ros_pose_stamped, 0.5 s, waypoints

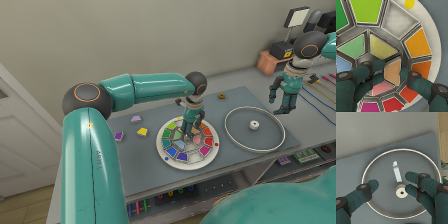R 385 -378 119, 0 0 -100, -94 34 0, 42, tips 0 -30 146, 12 29 147, -12 29 147. L 461 -67 51, 0 0 -100, 39 -92 0, 22, tips 0 20 145, 12 -19 146, -12 -19 146. Base. Camera 117 127 591, 65 -19 -73, -37 -93 -9
right_pose: {position: {x: 0.3847, y: -0.3781, z: 0.1192}, orientation: {x: 0.574, y: -0.819, z: -0.001, w: 0.002}}
right_gripper: {position: 0.0415}
right_thumb: {thumb_x: 0.0000, thumb_y: -0.0300, thumb_z: 0.1458}
right_index: {index_x: 0.0115, index_y: 0.0287, index_z: 0.1466}
right_middle: {middle_x: -0.0115, middle_y: 0.0285, middle_z: 0.1471}
left_pose: {position: {x: 0.4612, y: -0.0673, z: 0.0509}, orientation: {x: -0.980, y: -0.199, z: 0.001, w: 0.001}}
left_gripper: {position: 0.0216}
left_thumb: {thumb_x: 0.0000, thumb_y: 0.0200, thumb_z: 0.1447}
left_index: {index_x: 0.0115, index_y: -0.0188, index_z: 0.1463}
left_middle: {middle_x: -0.0115, middle_y: -0.0188, middle_z: 0.1461}
base: {forward: 0.0000, left: 0.0000, turn_left: 0.000}

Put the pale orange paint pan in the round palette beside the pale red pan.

right_pose: {position: {x: 0.3848, y: -0.3779, z: 0.1191}, orientation: {x: 0.574, y: -0.819, z: -0.001, w: 0.002}}
right_thumb: {thumb_x: 0.0000, thumb_y: -0.0295, thumb_z: 0.1458}
right_index: {index_x: 0.0115, index_y: 0.0283, index_z: 0.1466}
right_middle: {middle_x: -0.0115, middle_y: 0.0286, middle_z: 0.1470}
left_pose: {position: {x: 0.4614, y: -0.0683, z: 0.0459}, orientation: {x: -0.980, y: -0.199, z: 0.001, w: 0.001}}
left_gripper: {position: 0.0071}
left_thumb: {thumb_x: 0.0000, thumb_y: 0.0189, thumb_z: 0.1442}
left_index: {index_x: 0.0115, index_y: -0.0168, index_z: 0.1458}
left_middle: {middle_x: -0.0115, middle_y: -0.0169, middle_z: 0.1456}
base: {forward: -0.0002, left: -0.0001, turn_left: 0.000}
